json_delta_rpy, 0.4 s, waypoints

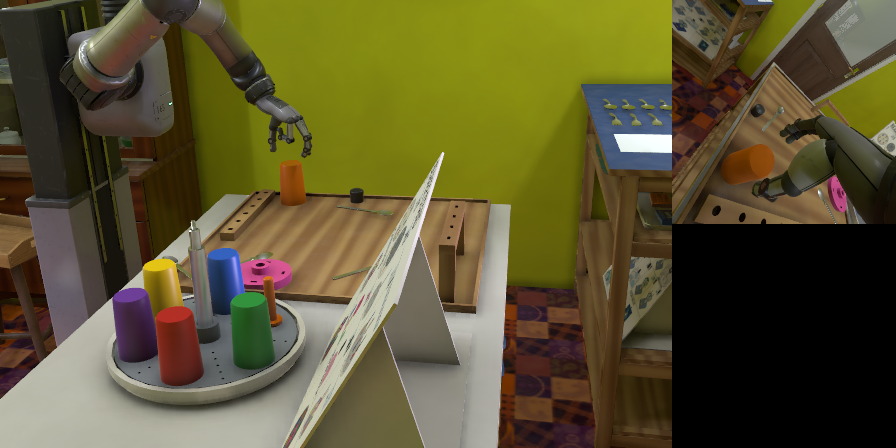R 399 -11 922, 0 0 -100, 96 -28 0, 67, tips 13 -1 104, 20 79 105, 5 79 105, -9 34 55. Base. Camera 863 -1429 1336, -24 90 -37, 97 24 -4

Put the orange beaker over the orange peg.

{"arm": {"position": {"x": 1.0, "y": 2.3, "z": -42.5}, "rotation": {"roll": 0.1, "pitch": -0.4, "yaw": 0.0}, "thumb": {"thumb_x": 0.1, "thumb_y": -0.4, "thumb_z": 0.0}, "index": {"index_x": -0.1, "index_y": 0.2, "index_z": -0.2}, "ring": {"ring_x": 0.0, "ring_y": 0.1, "ring_z": -0.3}}}
